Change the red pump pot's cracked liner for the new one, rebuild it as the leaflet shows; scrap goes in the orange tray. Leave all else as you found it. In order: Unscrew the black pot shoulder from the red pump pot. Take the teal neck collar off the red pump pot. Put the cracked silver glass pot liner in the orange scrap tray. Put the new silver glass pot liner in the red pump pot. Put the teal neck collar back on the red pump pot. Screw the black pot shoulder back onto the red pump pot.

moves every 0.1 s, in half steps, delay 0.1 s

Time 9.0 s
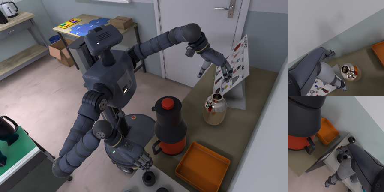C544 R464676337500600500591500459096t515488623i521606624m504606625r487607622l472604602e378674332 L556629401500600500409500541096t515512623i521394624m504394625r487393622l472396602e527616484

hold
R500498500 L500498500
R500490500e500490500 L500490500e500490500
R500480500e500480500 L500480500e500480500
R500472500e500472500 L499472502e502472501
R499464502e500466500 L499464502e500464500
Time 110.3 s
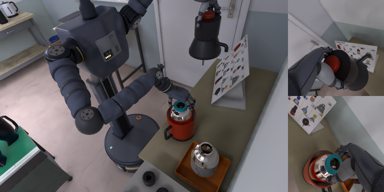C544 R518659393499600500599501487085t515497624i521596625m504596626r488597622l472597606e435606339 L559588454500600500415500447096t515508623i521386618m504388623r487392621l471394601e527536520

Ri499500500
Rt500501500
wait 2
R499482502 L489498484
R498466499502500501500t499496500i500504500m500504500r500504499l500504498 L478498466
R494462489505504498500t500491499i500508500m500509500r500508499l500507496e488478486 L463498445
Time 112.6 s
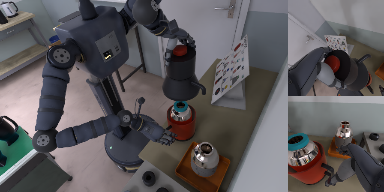C544 R495679370545579541569497428096t515489623i521604624m504605626r488605621l472603603e385626337 L518590391501600499416500445096t515508623i521386618m504388623r488392621l471394601e510529456

R474522495511514494500
R486512496
R496504498503502499500
hold
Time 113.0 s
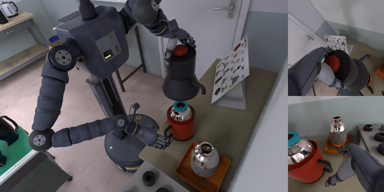C544 R491683369552574542563500422096t515489623i521604624m504605626r488605621l472603603e377629341 L518590392501600499416500446096t515508623i521386618m504388623r488392621l471394601e510529456

hold
R508508501 L497512501500496500500
R516516503 L498532499501494498500
R523522503 L498554499
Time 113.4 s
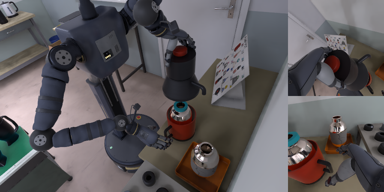C544 R492684369552574542563500422096t515489623i521604624m504605626r488605621l472603603e377630341 L518592392501600499417500444096t515508623i521386618m504388623r488392621l471394601e510529455

R523522503 L501566498
R522520505 L500572500e511524485
R518516503 L499572502e510524482
R516516503 L497572503e511528481
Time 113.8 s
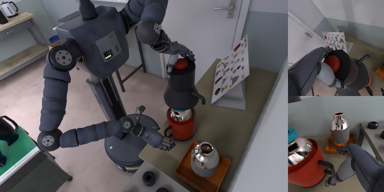C544 R497689370552574542563500422096t515489623i521604624m504605626r488605621l472603603e381634343 L518607391502600499418501443096t515508623i521386618m504388623r488392621l471394601e513534452

R515516505 L499572502e521540481
R516516503 L500568500e527550483
R518516503 L500558500
R516516503e518508503 L499546502
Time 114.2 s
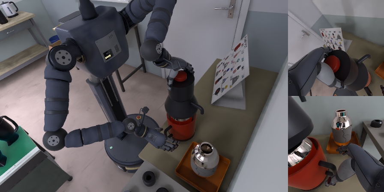C544 R501693370552574542563500422096t515489623i521604624m504605626r488605621l472603603e386637345 L518624391502600499418501443096t515508623i521386618m504388623r488392621l471394601e518544447

R512512503 L499534502
R508506501 L497530501e514528493
L498530499e519538495
L500526500
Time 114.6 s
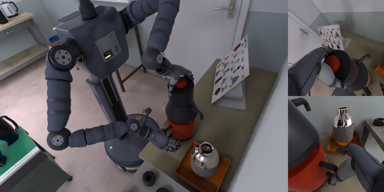C544 R503695370552574542563500422096t515489623i521604624m504605626r488605621l472603603e388638345 L518631391502600499418501443096t515508623i521386618m504388623r488392621l471394601e519548445

L502518501
R497498501 L499514502
L497512501
L497512501
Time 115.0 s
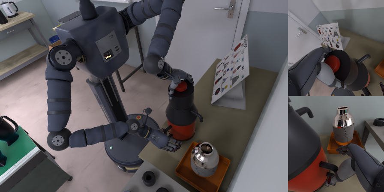C544 R503695371552574542563500422096t515489623i521604624m504605626r488605621l472603603e388638345 L518636391502600499418501443096t515508623i521386618m504388623r488392621l471394601e521554444

L500510500
L500506500
hold
hold
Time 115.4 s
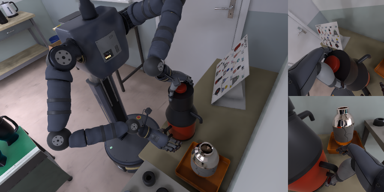C544 R503695370552574542563500422096t515489623i521604624m504605626r488605621l472603603e388638345 L518638391502600499418501443096t515508623i521386618m504388623r487392621l471394601e521555444

L501498503500520500500
L500498504500544500500
L500500504500572500500e534496543
L500500504500596500500e557518564
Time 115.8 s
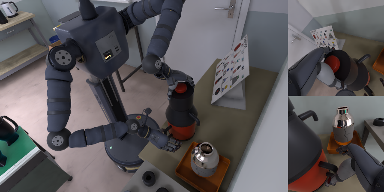C544 R502695370552574542563500422096t515489623i521604624m504605626r488605621l472603603e388638345 L518638392501600499407501463096t515508623i521386618m504388623r487392621l471394601e522553446

L500500504500606500500
L502500505500608500500
L500500504500608500500
L501500503499608502500e541502601
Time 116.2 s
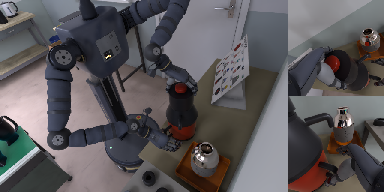C544 R503695371552574542563500422096t515489623i521604624m504605626r488605621l472603603e388638345 L518638393500600499408501538096t515508623i521386618m503388623r487392621l471394601e534555461

L501500503499610502500
L503500503500606500500e522502586
L501500503500588500500
L499500502500568500500
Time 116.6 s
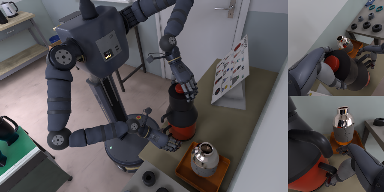C544 R503695371552574542563500422096t515489623i521604624m504605626r488605621l472603603e388638345 L518638393499600499461501592096t516508623i521386618m503388623r487392621l471394601e541556481

L499500502501558503500e497484518
L500500500501556503500
L500500500500554500500e512526514
L500500500500552500500e525568522
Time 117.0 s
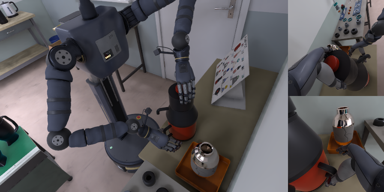C544 R503695370552574542563500422096t515489623i521604624m504605626r488605621l472603603e388638345 L519638393498600499504501600096t515508623i521386618m503388623r487392621l471394601e541553486

L502502501500552500500e527588518
L502502501500554500500
Rt501501500 L500502500500562500500
L498502499500574500500
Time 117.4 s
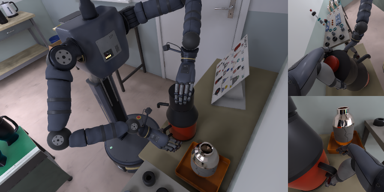C544 R503695371552574542563500422096t515489623i521604624m504605626r488605621l472603603e388638345 L520638393498600500541501591096t515508623i521386618m503388623r487392621l471394601e546568490

Rt501501500 L498502499500584500500
Rt500502500 L499502497501596498500e493548430
L499502497501606498500e483530408
Rt500503500 L499504497502612501500
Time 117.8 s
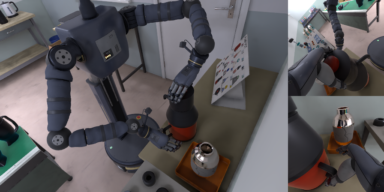C544 R503695370552574542563500422096t515490623i521604624m504605626r488605621l472603603e388638346 L520638393499600501587501549096t515508623i521386618m503388623r487392621l471394601e546581481

Rt501503501 L497504497502612501500e464516393
L494504498502610501500
L494504499502610501500t499449497m503525502r502505501e450498400
L496504500502612501500
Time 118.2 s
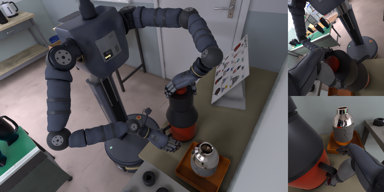C544 R502695370552574542563500422096t515491623i521604624m504605626r488605621l472603603e388638345 L520638391500600501596500471096t515508623i521386618m503388623r487393621l471394601e539584460

L496504500502604501500e452492429
L496502500504580502500e462486451
L497504501504554500500t499466502i498521506m501516502r501504501e471474466
L498504504503528499500t499492502i499505502m500504501r500501500
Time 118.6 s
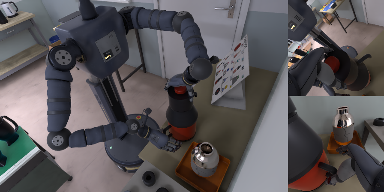C544 R503695370552574542563500422096t516493624i521604624m504605626r488605621l472603603e388638345 L519638391501600501555500416096t516509623i522386618m504388623r488393621l471394601e529580444

Lt499501500i500499499m500499499r500499499l500499499
Lt499501500i500497498m500497498r500497498l500497498
Lt499500500i500496497m500496497r500495498l500496497
Lt499502500i500494496m500494497r500494497l500495496
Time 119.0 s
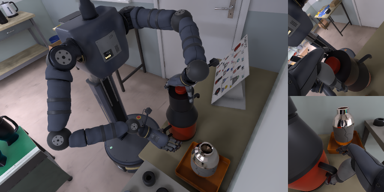C544 R503695371552574542563500422096t516493624i521604624m504605626r488605621l472603603e388638345 L519638391500600501551501414096t517516622i522384617m504386621r487390619l471391599e528579443

Lt498509495i500488491m500489491r500490493l500490491
Lt498514489m500493494r500490493l500492493
Rt499497500 Lt497512489m500498497
Rt499496500 Lt496505495i499500500
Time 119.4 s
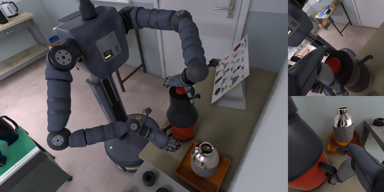C544 R503695371552574542563500422096t516493624i521604624m504605626r488605621l472603603e388638345 L519639391500600501551501414096t515528614i522373609m504377615r487380613l471382591e528580443

Lt500498501i499503503r500499500
Lt501496503i500505505
Lt502497502i500506505
hold
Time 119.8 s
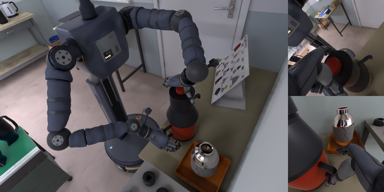C544 R503695370552574542563500422096t515489623i521604624m504605626r488605621l472603603e388638345 L519639391501600502551501414096t515529613i521376612m504379615r487378612l471382591e528580443

hold
hold
hold
hold
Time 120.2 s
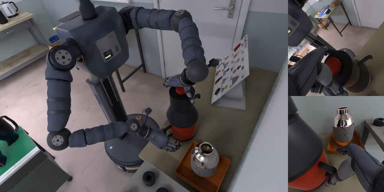C544 R503695370552574542563500422096t515489623i521604624m504605626r488605621l472603603e388638345 L519639391501600502551501414096t515527614i521379614m504379615r487378612l471382591e528579443

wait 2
L502482501499492502500
L504468502497478503500
L504474502497454501500
L501490503498432499500e529500539
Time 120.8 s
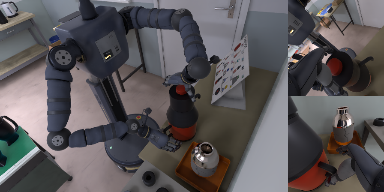C544 R502695370552574542563500422096t515489623i521604624m504605626r488605621l472603603e388638345 L520635391500600501557500418096t515527614i521379614m504379615r487378612l471382591e529578445

L502500501500412500500e537504555
L502500501499398502500
L500500500499392502500e546494590
L499498502500392500500
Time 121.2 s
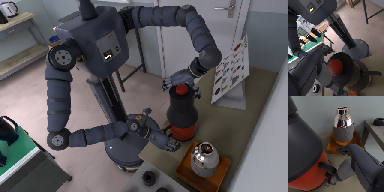C544 R503695370552574542563500422096t515489623i521604624m504605626r488605621l472603603e388638345 L520634391500600500594500466096t515527614i521379614m504379615r487378612l471382591e537579456

L499498502498392499500
L499498502497392501500e528474601
L500498500497390501500
L500498500498394499500
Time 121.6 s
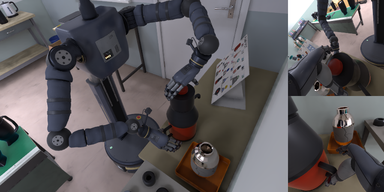C544 R503695370552574542563500422096t515489623i521604624m504605626r488605621l472603603e388638345 L520634391500600501590499544096t515527614i521379614m504379615r487378612l471382591e544575476

L497500501497410501500e495436548
L497498501497426501500
L498500499500434500500
L498500499500444500500e460400481
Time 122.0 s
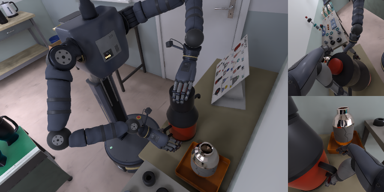C544 R503695371552574542563500422096t515489623i521604624m504605626r488605621l472603603e388638345 L520634391500600500543500590096t515527614i521379614m504379615r487378612l471382591e544562487

L498498499500454500500
L500498500500460500500
L500500500500462500500
L500500500500464500500e444436458
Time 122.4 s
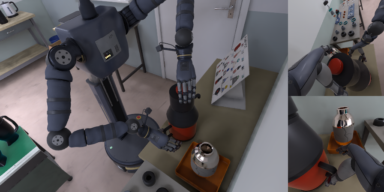C544 R502695370552574542563500422096t515489623i521604624m504605626r488605621l472603603e388638345 L520634391500600500508500600096t515527614i521379614m504379615r487378612l471382591e534542481

L497500501502462501500e480480485
L499502502502446501500e523528508
L504500502498426499500
L505496498496412498500e513530475
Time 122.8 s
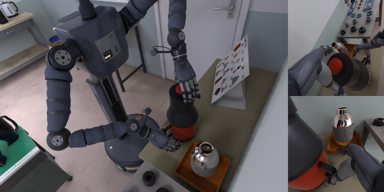C544 R502695370552574542563500422096t515489623i521604624m504605626r488605621l472603603e388638345 L520634392500600501470499595096t515527614i521379614m504379615r487378612l471382591e531539477

L500496496498402499500
L495498496500394500500e480514426
L497500497500392500500e493540425
L498500499502392501500e509572430
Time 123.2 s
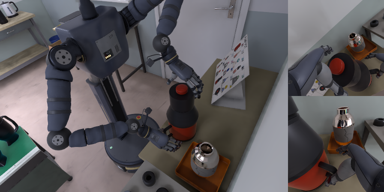C544 R502695370552574542563500422096t515489623i521604624m504605626r488605621l472603603e388638345 L520633391501600499414501550096t515527614i521379614m504379615r487378612l471382591e529544464

L501502503501390503500
L500502504502390501500
L497500501502392501500
L494500498502396501500e466522442
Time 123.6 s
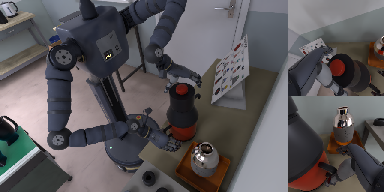C544 R503695371552574542563500422096t515489623i521604624m504605626r488605621l472603603e388638345 L521633392500600499402500482096t515527614i521379614m504379615r487378612l471382591e528553453

L498500499502408501500
L500504500500424500500
L499516497500444500500e499544478
L498524495500462500500e505548485
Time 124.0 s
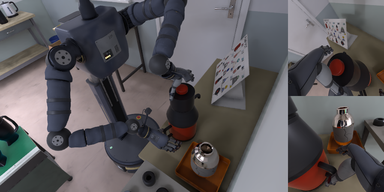C544 R502695370552574542563500422096t515489623i521604624m504605626r488605621l472603603e388638345 L520633391500600500435500424096t515527614i521379614m504379615r487378612l471382591e522558443

L500526496500476500500e507544490
L501518498500486500500e506530496
L500510500
hold
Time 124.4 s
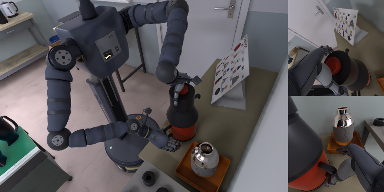C544 R503695370552574542563500422096t515489623i521604624m504605626r488605621l472603603e388638345 L520638390500600501452501412096t515527614i521379614m504379615r487378612l471382591e523567441

hold
Lt500496503i500504503m500504504r500505504l500503503
Lt500495503
Li500504503m500505504r500506504l500504503
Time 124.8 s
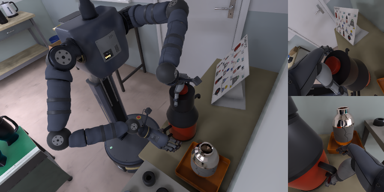C544 R503695370552574542563500422096t515489623i521604624m504605626r488605621l472603603e388638345 L520638390500600500453501412096t515525615i521381616m504380617r487381614l471383593e524567441

Li500504503m500506504r500506504l500504504
Lt500499501i500504503m500506504r500506503l500504504
Lt500499501i500504503m500506503r500506503l500504504
Lt500498502i500500499m500507503r500506503l501504503
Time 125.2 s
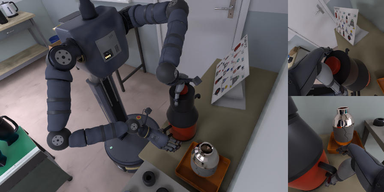C544 R503695371552574542563500422096t515489623i521604624m504605626r488605621l472603603e388638345 L520638390500600500453501412096t515522618i521385619m504387622r487388619l471388597e524567441

Lt500497502i500499499m500502500l501507505
Lt500496502i500499499r500504501l500507505
Lt500493504r500505500l500506504
Lr500499500
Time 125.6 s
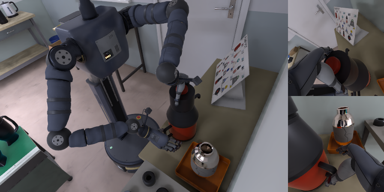C544 R503695371552574542563500422096t515489623i521604624m504605626r488605621l472603603e388638345 L520638391500600500453501412096t515518620i521384618m504388622r487393621l472396603e524567441

Lt500495502m500501500r500499500l500502501
Lt500481504i500508503m500506501l500496498
L500500500t501459504i500520506m500514502r501506502
Lt503439497i499532507m501522503r501511502
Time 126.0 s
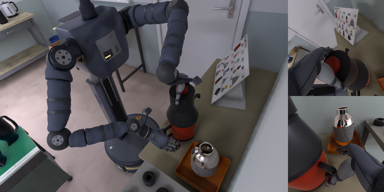C544 R503695371552574542563500422096t515489623i521604624m504605626r488605621l472603603e388638345 L520638391500600500453500412096t515511623i521385618m503387622r487392621l472396603e524567441

Lt503440495i499532506m501523502r501512503
Lr501510502
Lt502441495m501523502r500502501
hold
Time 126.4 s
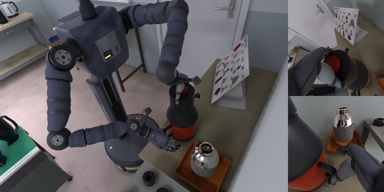C544 R502694371552574542563500422096t515489623i521604624m504605626r488605621l472603603e388638345 L519638391500600500452500412096t515508624i521387619m503388622r487392621l472394601e524567441

Li500530506r501511502
Lr501510502
hold
Lt501441495r501512503
hold
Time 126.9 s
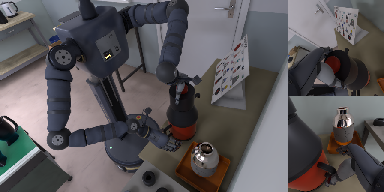C544 R502694371552574542563500422096t515489623i521604624m504605626r488605621l472603603e388638345 L519638391500600500453500412096t515509624i521387619m503387622r487392621l472394601e524567441

hold
L501500498500518500500m502524503r501510502
L499502497500542500500
L498502499500570500500
L496502500500592500500e513466530
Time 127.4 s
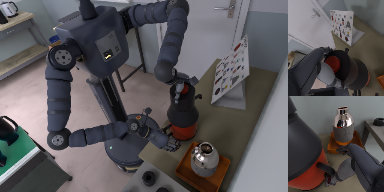C544 R503695371552574542563500422096t515488623i521604624m504605626r488605621l472603603e388638345 L520638391500600500436500423096t516508624i521387619m504387622r487392621l472394601e525565443

L493502501500602500500t500442495r501511503
L495502502500604500500
L494502504502606501500e531472559
L494502504500606500500t499442495r501508502
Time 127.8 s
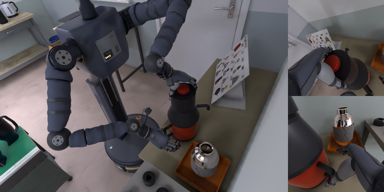C544 R502695371552574542563500422096t515488623i521604624m504605626r488605621l472603603e388638345 L520638391500600499403500476096t516508624i521387619m504387622r487392621l472394601e529560450

Rt500502500 L493502506500606500500e536484579
L495502507500604500500e537492586
L496502505500604500500e536500592
L496502505500606500500
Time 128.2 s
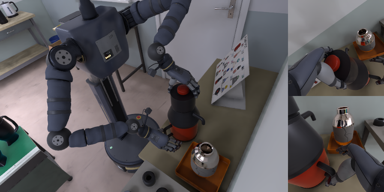C544 R503694370552574542563500422096t515490623i521604624m504605626r488605621l472603603e388638345 L519638391500600500418500558096t515508624i521387619m504387622r488392621l472394601e538556471

Rt501501500 L497502507499604502500e523504584
L497504507501600503500t500443495m501526502r501510502e509486560
L496504505502582501500e497478532
Rt501502500 L497504503500564500500t501444496m501526503r501512503
